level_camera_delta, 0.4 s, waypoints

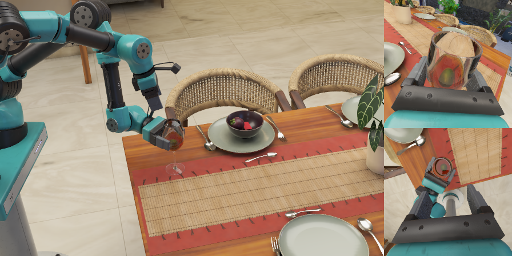R -145 857 1428, 26 97 2, 10 0 -99, 75. L -95 1028 1449, 83 11 -55, -56 0 -83, 77. Camera 1163, -2 56 83, 100 3 0

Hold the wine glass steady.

R496493498500500500500 L499500500500500502517
